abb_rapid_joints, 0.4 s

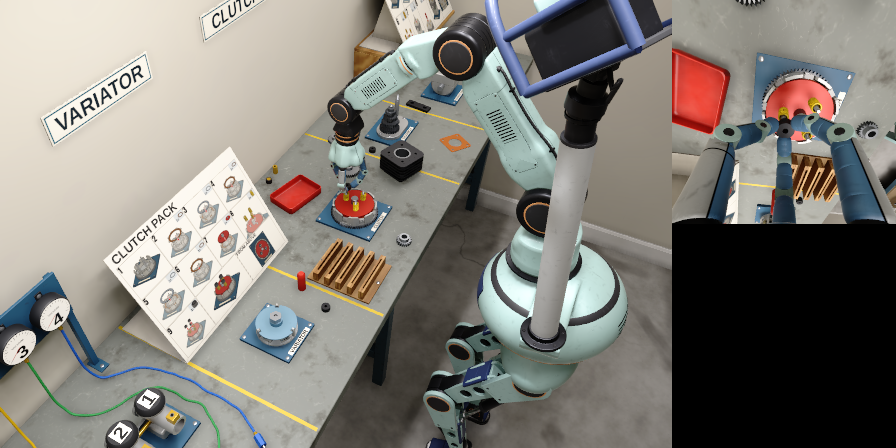R joints 5 27 102 0 44 -166, 479 -41 102, -1 -1 -100, -94 33 0, 16, tips 0 -15 146, 16 8 146, -13 8 146. Torso joints 268. Base. Camera -38 999 1111, 33 -63 -71, -88 -47 0
MoveAbsJ [4.6,26.6,101.9,0.5,43.6,-165.6], vmax, fine, tool0;
g_MoveTo 16.4;
Set_thumb [0.0,-15.4,145.9];
Set_index [16.4,8.2,146.0];
Set_middle [-12.8,7.7,146.1];
Set_torso [268.4];
Set_base [0.0,0.0,0.0];

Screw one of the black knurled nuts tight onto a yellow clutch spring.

MoveAbsJ [4.2,27.2,101.6,-0.4,43.3,-164.5], vmax, fine, tool0;
g_MoveTo 1.1;
Set_thumb [0.0,-7.8,142.7];
Set_index [5.3,1.2,140.0];
Set_middle [-3.5,3.0,141.1];
Set_base [0.0,-0.2,0.0];
